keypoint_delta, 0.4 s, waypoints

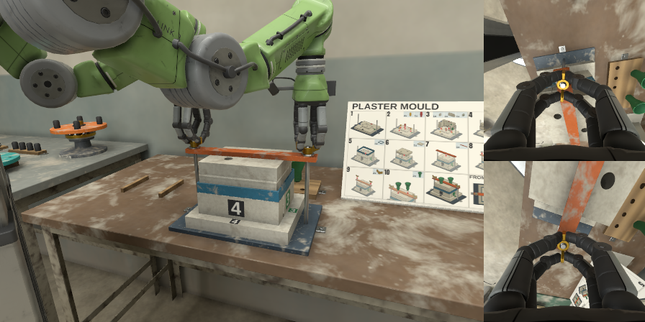R 141 161 645, 0 100 0, 3 0 100, 0, tips 19 -7 146, 18 7 146, -18 4 145, -18 -11 141. L -128 162 750, 0 100 0, 53 0 85, 0, tips 19 5 145, 18 -9 147, -18 -11 141, -18 4 144. Base. Camera 371, -1 29 96, 100 4 0

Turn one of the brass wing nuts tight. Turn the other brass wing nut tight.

R501499499499500494499500503t500497500i500503500m500502500r500497500 L499499498502499504496499497t500503500i500497500m500497500r500503500 B500500500
